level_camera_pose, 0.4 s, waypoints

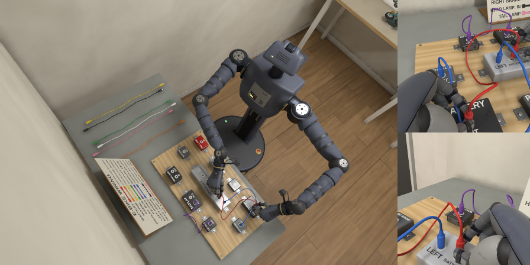R 287 1374 312, 32 78 -53, -58 -28 -76, 0, tips 16 42 122, 15 63 128, 7 45 63, -10 43 56, -21 38 54. L 474 1372 257, -32 83 46, 76 -6 65, 0, tips 14 -37 122, 18 -58 124, 6 -45 63, -10 -42 56, -21 -38 54. Base. Camera 1448, 11 89 44, 99 -12 0
R572843328532578447442472424000t500500500i500500500m500500500r500500500l500500500 L619843314468583546576494565000t500500500i500500500m500500500r500500500l500500500 B500500500

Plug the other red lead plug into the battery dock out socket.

R572845328533578447442472424000t503521490i503478493r500499501 L619845314467583546576494565000t505479491i502522490m500501501r500500499l501500500
